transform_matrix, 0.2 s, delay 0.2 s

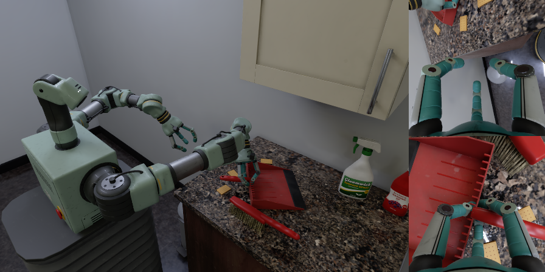R 582 -272 33, -31 -49 -81, -52 80 -28, 3, tips 0 -8 143, 11 3 142, -5 7 142. L 505 19 143, 38 -45 -81, -92 -25 -30, 54, tips 0 35 147, 31 -18 146, -31 -18 146. Camera -151 -753 810, 60 60 -53, 70 -71 -2
right matrix: -0.792 -0.523 -0.314 0.582 -0.338 0.805 -0.488 -0.272 0.508 -0.280 -0.814 0.033; gripper: 0.003; thumb: 0.000 -0.008 0.143; index: 0.011 0.003 0.142; middle: -0.005 0.007 0.142
left matrix: 0.067 -0.922 0.380 0.505 -0.858 -0.248 -0.450 0.019 0.509 -0.296 -0.808 0.143; gripper: 0.054; thumb: 0.000 0.035 0.147; index: 0.031 -0.018 0.146; middle: -0.031 -0.018 0.146

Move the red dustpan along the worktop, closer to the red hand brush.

right matrix: -0.791 -0.525 -0.314 0.582 -0.339 0.804 -0.488 -0.272 0.509 -0.280 -0.814 0.034; gripper: 0.000; thumb: 0.000 -0.009 0.143; index: 0.010 0.003 0.142; middle: -0.004 0.007 0.142
left matrix: 0.067 -0.922 0.381 0.505 -0.858 -0.248 -0.450 0.019 0.509 -0.296 -0.808 0.143; gripper: 0.055; thumb: 0.000 0.036 0.147
